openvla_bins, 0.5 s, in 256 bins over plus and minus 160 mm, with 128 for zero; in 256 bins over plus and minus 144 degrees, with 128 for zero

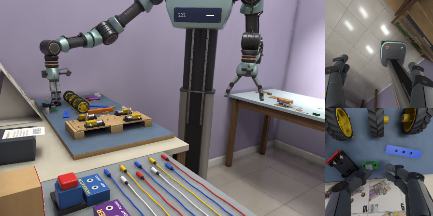R -512 -47 1202, -3 96 27, 53 24 -81, 30, tips 0 -25 145, 12 23 147, -12 23 147. L 363 -55 1122, -4 96 26, -96 -11 25, 126, tips 0 75 145, 12 -74 147, -12 -74 147. Base. Camera 379, 4 -96 -27

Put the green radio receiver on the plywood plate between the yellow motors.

116 131 142 128 127 128 62 128 128 128 128 128 128 128 128 128 128 128 128 128 128 128 255 128 128 128 128 128 128 128 128 128 128 128 128
